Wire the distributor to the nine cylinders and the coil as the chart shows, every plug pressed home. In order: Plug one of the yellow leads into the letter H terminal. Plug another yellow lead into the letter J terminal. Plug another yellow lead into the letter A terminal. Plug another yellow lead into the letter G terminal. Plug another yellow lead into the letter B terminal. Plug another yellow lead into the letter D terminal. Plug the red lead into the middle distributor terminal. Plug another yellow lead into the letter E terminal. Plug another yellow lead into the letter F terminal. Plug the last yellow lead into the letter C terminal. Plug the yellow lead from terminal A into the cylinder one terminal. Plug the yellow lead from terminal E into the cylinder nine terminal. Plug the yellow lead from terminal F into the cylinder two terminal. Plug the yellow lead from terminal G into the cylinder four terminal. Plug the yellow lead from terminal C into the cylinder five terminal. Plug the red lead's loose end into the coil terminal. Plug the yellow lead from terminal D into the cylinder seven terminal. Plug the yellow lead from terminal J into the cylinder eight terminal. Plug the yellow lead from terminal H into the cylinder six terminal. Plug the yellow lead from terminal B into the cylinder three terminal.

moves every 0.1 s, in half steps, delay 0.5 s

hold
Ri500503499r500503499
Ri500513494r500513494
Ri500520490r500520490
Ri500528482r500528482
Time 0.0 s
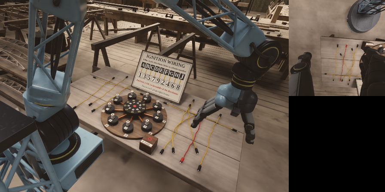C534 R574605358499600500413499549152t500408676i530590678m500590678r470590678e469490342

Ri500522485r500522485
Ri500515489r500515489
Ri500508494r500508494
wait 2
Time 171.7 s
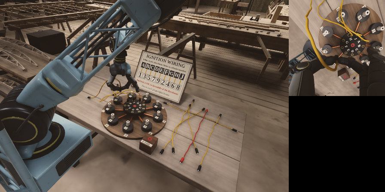C534 R473635463500600500590501543007t500483658i530599675m500513660r470595676e511504373

R511532517501436499500
R508538514500442500500
R508546511500452500500
R505550509501460499500
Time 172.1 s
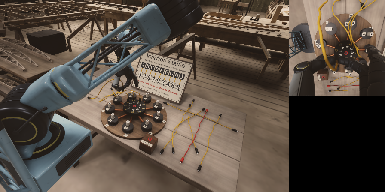C534 R476637467499600500555501583007t500483658i530599675m500513660r470595676e519515374

R503554506501474499500
R500554503500486500500
R501548501500494500500
R500538500
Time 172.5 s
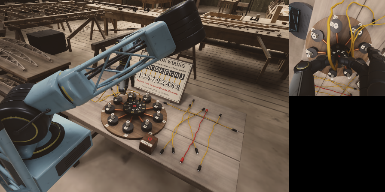C534 R478645471499600500512500599007t500483658i530599675m500513660r470595676e526526377

R499528499
R501522499
R503518497
R503512497
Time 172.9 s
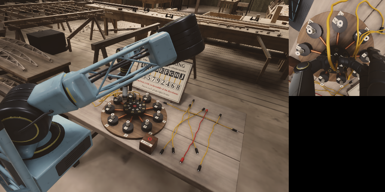C534 R479656472499600500495500600007t500483658i530599675m500513660r470595676e529535381

R503508497
R504508499
hold
hold
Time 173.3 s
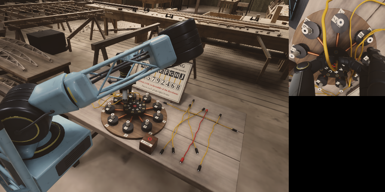C534 R479661472500600500494500600007t500483658i530599675m500513660r470595676e529538383

hold
R501510496500502503500
R500516494503502503500
R501520496503502503500
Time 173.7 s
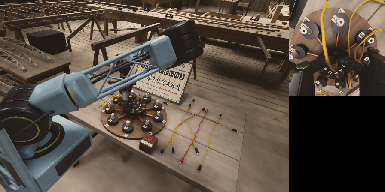C534 R479662472500600501494499600007t500483658i530599675m500513660r470595676e530539384

R503522497
R504520499
R503516497499502501500
R504514496
R506516497
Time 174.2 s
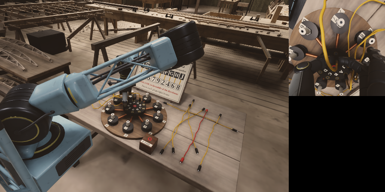C534 R478664472499600503494497600007t500483658i530599675m500513660r470595676e530540383

R504518499
R501520499
R501522499
R504520499
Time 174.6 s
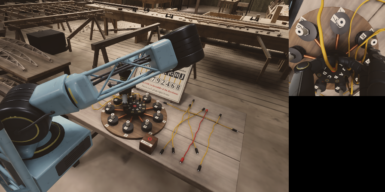C534 R478667472498600504493496600007t500483658i530599675m500513660r470595676e531542383

R504518499
hold
hold
Rt500515492i500503498m500474484r500502499
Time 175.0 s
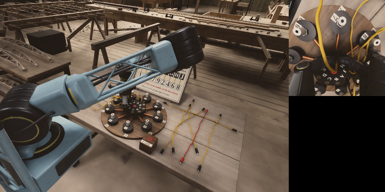C534 R478669472498600504494496600007t500483657i530599675m500513660r470595676e531543383

Rt500508496i500512493m500486492r500514493
Rt500499500i500519487m500500499r500519490
Rt500496502m500505501r500523486
Rt500495503i500512491m500506502r500518487
R501508499499502501500i500510492m500505502
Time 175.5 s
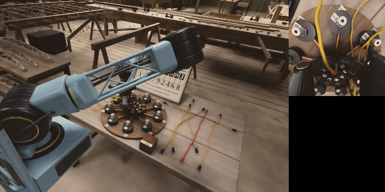C534 R478670472498600504494496600008t500483656i530599675m500514659r470595676e531544384

Rt500497502r500505495
Rm500502501r500504497
R501498501t500497502r500504496
R500490500i500501499r500504496
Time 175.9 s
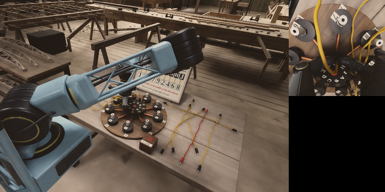C534 R479671472498600503494496600013t500481657i530616664m500517659r470617664e531544384

R500484500r500501499
R501478499t500501499m500499500
R503476500m500499500
R501476501
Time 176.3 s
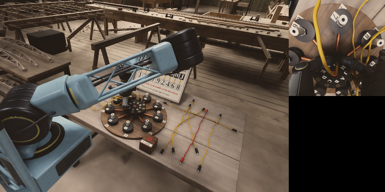C534 R479671472498600503494496600018t500479658i530624658m500520660r470623659e532545384

R500482500
R500492500
hold
hold
